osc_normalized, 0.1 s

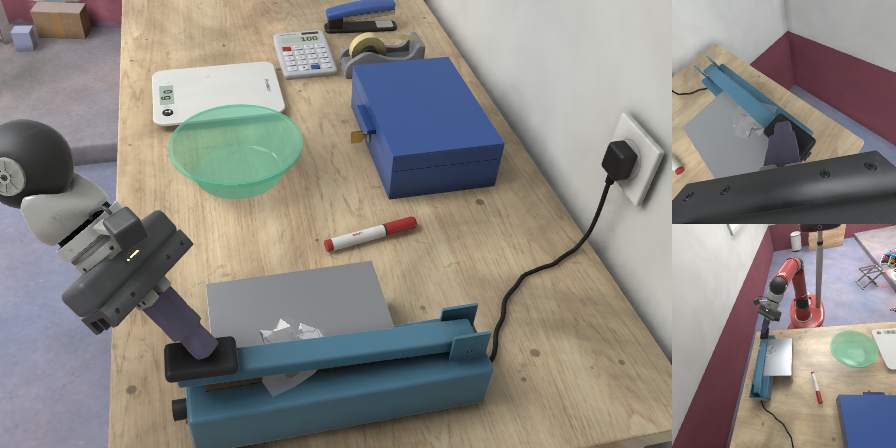R 605 -188 918, 56 -45 -70, -63 -78 0, 0. Camera 639 -589 1443, 17 70 -69, 98 -21 2

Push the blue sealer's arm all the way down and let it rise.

[0.028, 0.004, 0.094, 0.000, 0.000, 0.000, 1.00]
